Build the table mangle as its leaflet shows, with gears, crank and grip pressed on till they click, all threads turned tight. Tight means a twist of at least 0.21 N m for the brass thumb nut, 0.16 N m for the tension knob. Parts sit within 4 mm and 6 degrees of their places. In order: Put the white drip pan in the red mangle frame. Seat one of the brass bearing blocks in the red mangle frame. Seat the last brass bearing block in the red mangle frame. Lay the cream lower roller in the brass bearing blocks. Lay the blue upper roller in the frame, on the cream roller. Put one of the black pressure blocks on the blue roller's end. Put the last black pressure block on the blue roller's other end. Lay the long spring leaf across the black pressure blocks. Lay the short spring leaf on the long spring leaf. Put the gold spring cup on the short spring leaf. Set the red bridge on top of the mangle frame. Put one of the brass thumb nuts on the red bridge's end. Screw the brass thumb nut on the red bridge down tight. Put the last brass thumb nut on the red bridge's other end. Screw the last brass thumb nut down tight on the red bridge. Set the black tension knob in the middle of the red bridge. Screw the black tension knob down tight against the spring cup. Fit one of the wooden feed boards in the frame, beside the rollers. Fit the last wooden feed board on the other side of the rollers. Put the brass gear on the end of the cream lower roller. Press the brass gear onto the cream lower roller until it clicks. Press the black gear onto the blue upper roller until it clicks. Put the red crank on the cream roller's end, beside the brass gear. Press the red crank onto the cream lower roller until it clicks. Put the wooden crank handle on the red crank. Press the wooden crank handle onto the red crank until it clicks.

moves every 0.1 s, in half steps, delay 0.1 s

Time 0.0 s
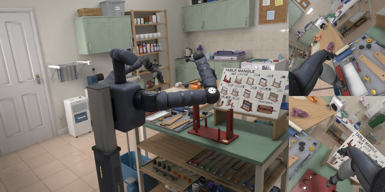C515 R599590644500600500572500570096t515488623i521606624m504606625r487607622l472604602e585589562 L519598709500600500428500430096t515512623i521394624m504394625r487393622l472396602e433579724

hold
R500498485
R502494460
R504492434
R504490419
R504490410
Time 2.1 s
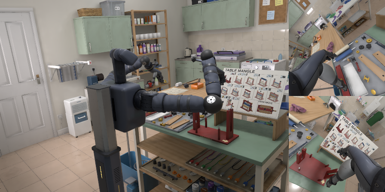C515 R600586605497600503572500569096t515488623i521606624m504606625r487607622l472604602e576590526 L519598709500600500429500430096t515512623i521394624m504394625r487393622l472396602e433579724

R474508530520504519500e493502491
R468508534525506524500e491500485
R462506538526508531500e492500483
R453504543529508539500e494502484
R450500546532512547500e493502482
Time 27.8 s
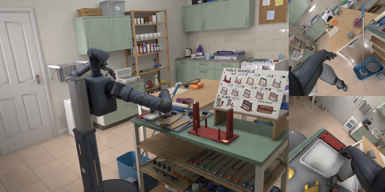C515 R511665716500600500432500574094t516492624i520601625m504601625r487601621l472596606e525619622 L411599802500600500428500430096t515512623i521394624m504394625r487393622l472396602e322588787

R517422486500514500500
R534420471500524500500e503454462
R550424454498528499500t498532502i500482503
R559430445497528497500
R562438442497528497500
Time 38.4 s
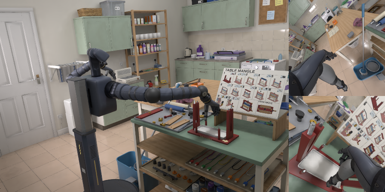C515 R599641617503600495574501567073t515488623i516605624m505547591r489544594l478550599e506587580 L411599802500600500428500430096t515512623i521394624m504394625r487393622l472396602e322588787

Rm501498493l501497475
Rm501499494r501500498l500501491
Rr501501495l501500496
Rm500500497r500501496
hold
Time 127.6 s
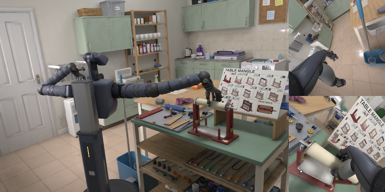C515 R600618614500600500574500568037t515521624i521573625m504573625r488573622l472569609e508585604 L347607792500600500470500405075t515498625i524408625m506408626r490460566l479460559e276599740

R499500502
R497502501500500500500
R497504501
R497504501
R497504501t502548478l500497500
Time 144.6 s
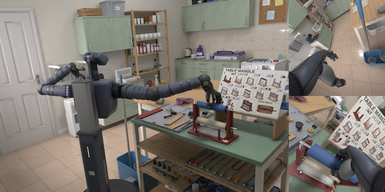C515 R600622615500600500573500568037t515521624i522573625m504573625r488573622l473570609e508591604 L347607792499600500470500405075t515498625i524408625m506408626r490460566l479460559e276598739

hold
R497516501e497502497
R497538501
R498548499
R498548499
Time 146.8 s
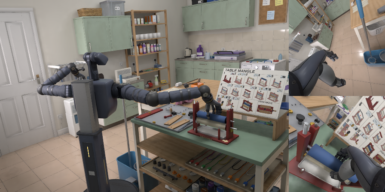C515 R600640615500600500573500568054t515513624i521581626m504581625r488581622l473581610e506599602 L347607792500600500470500405075t515498625i524408625m506408626r490460566l479460559e275598739

hold
Rt500501500
hold
Rl499500500
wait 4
R501500498
hold
hold
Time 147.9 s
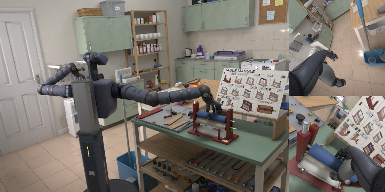C515 R600640615500600500573500568055t515512624i521582626m504582625r487582622l472584609e507599602 L347607792500600500470500405075t515498625i524408625m506408626r490460566l479460559e275598739

hold
R499478502
R499456502
R499444502
R502444501
R502446501
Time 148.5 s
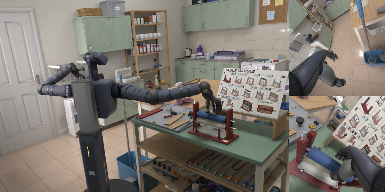C515 R600632615500600500573500568055t515512624i521582626m504582625r487582622l472584609e507596603 L347607792500600500470500405075t515498625i524408625m506408626r490460566l479460559e275598739

R502454501
R499472502
hold
hold
R501500498
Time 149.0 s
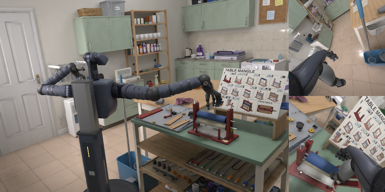C515 R600623616500600500573500569055t515512624i521582626m504582625r487582622l472584609e508591604 L347607792500600500470500405075t515498625i524408625m506408626r490460566l479460559e275598739

hold
hold
Rt500498501i499503501m500495498r500499499
Rt500490501i497511501m501482489r500485495l501493500
Rt500482500i495519499m501469472r501465478l504472493
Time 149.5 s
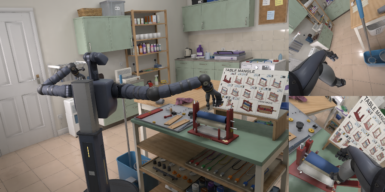C515 R600623615500600500573500568055t515511625i521584626m504578624r487581621l472584609e509591604 L347607792500600500470500405075t515498625i524408625m506408626r490460566l479460559e275598739

Rt500480498i495519497m502469461r502463459l507457473
Rt500485497i498513497m500482463r504476452l505465456
Rt500493498m500493481l503485461
Ri498502499m501498493r500499486l500499478
Ri499500500m501500496r500501497
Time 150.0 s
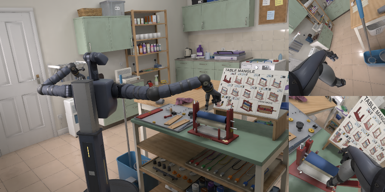C515 R600623615500600500573500568071t515488623i517606624m505544578r490540568l478538565e509591604 L347607792500600500470500405075t515498625i524408625m506408626r490460566l479460559e275598739

Ri499500500r500500499l500501497
Rl501500498
hold
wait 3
R500480526503510499500t500512502i500489502e488486493
R500460555508518497500t500518502i500483502e483476488
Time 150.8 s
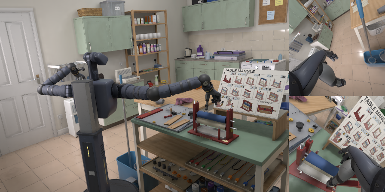C515 R600623615500600500573500568072t515488623i515606624m507544574r490540566l479539559e509591604 L347607792500600500470500405075t515498625i524408625m506408626r490460566l479460559e275598739

R501448574511526496500t500516501i500484501
R500448581511530494500t500512500i500489500
R500460581513532495500t500512500i500489500
R501474574515534496500t500508500i500488500
R502484571518534494500t500505500i500496500
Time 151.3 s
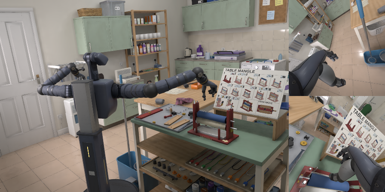C515 R600611634505600508587492549039t515510625i515584626m507544574r490540566l479539559e503585601 L347607792500600500470500405075t515498625i524408625m506408626r490460566l479460559e276598739

R501494568518532494500t500503500i500496500
R500504565519532497500
R501510564519532497500t500503500i500497500
R504516563520532498500t500504499i500495499
R504522561520532498500t501513498i501486498m500500497r500500498l500500498
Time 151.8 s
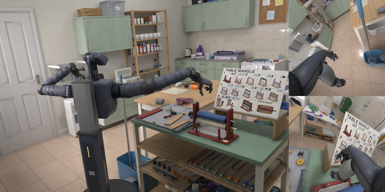C515 R601610653513597522597483518028t515516625i515576626m507544574r490540566l479539559e501578601 L347607792500600500470500405075t515498625i524408625m506408626r490460566l479460559e276598739

R504528561520532498500t500501500i500501500m500499500r499500500l500500501
R504532561520530498500m500500501l500500501
R505536559520530498500t500494501r500500501l500500501
R506540557520532500500
R506544557520534500500
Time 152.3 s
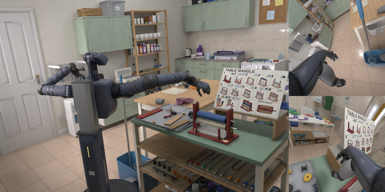C515 R602618670522591534597481487025t515520624i515575625m507544574r490540566l479539560e505573606 L347607792500600500470500405075t515498625i524408625m506408626r490460566l479460559e276598739

R507546560522532501500
R509548560522532501500
R510550559520532500500
R510556559518532499500
R512558559518532499500
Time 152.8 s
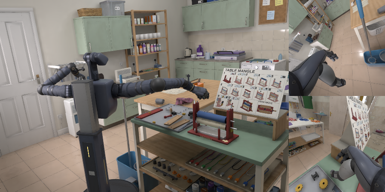C515 R604630686533584542589487456026t515519624i515575625m507544575r490540566l479539560e517581614 L347607792500600500470500405075t515498625i524408625m506408626r490460566l479460559e276598739

R512562559518532499500
R512564558518532499500
R512564553516530498500
R512562544513528499500
R510558533509524499500
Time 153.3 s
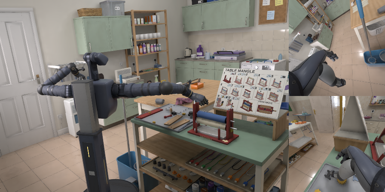C515 R608647702546577544572496431026t515519624i515575625m507544575r490540566l479539560e530591630 L347607792500600500470500405075t515498625i524408625m506408626r490460566l479460559e276598739

R506552522507518499500
R502532512504510500500
hold
hold
hold
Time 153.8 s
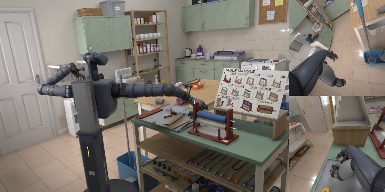C515 R610657707552574541562500422026t515519624i515575625m507544575r490540566l479539560e534596640 L347607792500600500470500405075t515498625i524408625m506408626r490460566l479460559e276598739

R497516501
R496534500
R497538501501500498500
R498534499
R498528499
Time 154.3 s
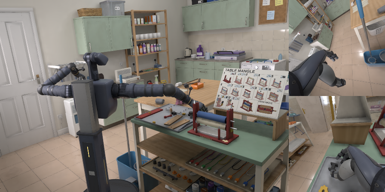C515 R609663707553574542562500422026t515519624i515575625m507544575r490540566l479539560e535597642 L347607792500600500470500405075t515498625i524408625m506408626r490460566l479460559e276598739

R500518500
R500510500
hold
hold
Rt500505500i500496500
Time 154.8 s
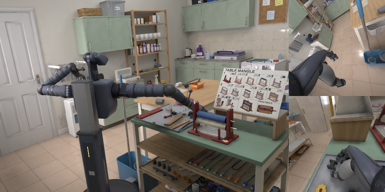C515 R609667707553574542562500422026t515519624i515575625m507544575r490540566l479539560e535598643 L347607792500600500470500405075t515498625i524408625m506408626r490460566l479460559e276598739

Rt500506500i500495500
Ri500495500
Rt500505500i500495500
Rt500504500i500495500
Rt500504500i500495500
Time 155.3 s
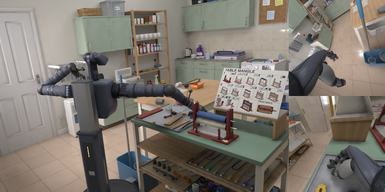C515 R609667707553574542562500422016t515525624i515569625m507544575r490540566l479539560e535598643 L347607792500600500470500405075t515498625i524408625m506408626r490460566l479460559e276598739

Rt500502499i500497499
Rt500508498i501491498m500500498r500501498l500500499
Rt501515496i502486496m500500497r500500497l501500497
Rt501517495i502484495m500500497r500500497
Rt501518495i502484495m500500497r500500497l501501497
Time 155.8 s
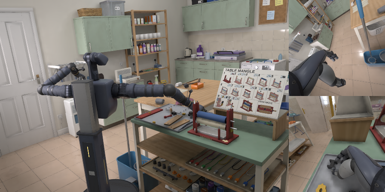C515 R609667707553574542562500422014t515527624i516567625m507544572r490540564l479539558e535598643 L347607792500600500470500405075t515498625i524408625m506408626r490460566l479460559e276598739

Rm500500497r500500497l501500497
Rm500500497r500500497l500500498
Rt502517495m500500497r500500497l500500498
hold
R500498500m500500497r500501497l500501498
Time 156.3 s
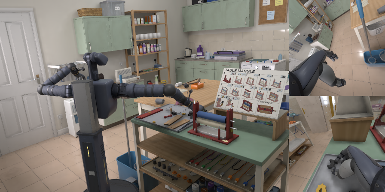C515 R609667707553574542562500422013t515527624i515567625m507544568r490540559l479539554e535598643 L347607792500600500470500405075t515498625i524408625m506408626r490460566l479460559e276598739

R500486500
R500470500m500500497l500501498
R500450500
R500434496m500501498r499501499l500501499
R492422479499500502500
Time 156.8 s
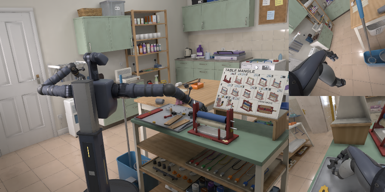C515 R609659707553574542562500422013t515527624i515567625m507544564r490541557l478541552e535597641 L347607792500600500470500405075t515498625i524408625m506408626r490460566l479460559e276598739

R485418459497500503500
R483422438494500504500r500502499e469476436
R482430425494500504500e460474431
R486438416496500505500
R490442413
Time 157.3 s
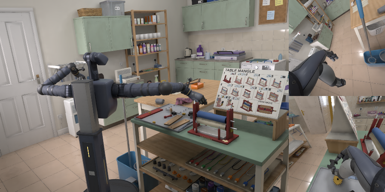C515 R605639692551577539562498422014t515527624i515567625m507545563r490543556l478541551e528590627 L347607792500600500470500405075t515498625i524408625m506408626r490460566l479460559e275598739

R495444411498498504500
R498448408497498503500
R502450405497496503500
R504452404
R507456403499498502500
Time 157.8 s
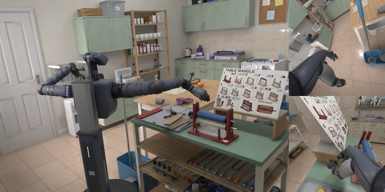C515 R604625667548579538564498423014t515527624i515567625m507545563r490543556l478541551e513582610 L347607792500600500470500405075t515498625i524408625m506408626r490460566l479460559e276598739

R510458402500496500500
R514460402502496501500
R517464400502498501500
R517466400501498498500
R517468400501496498500
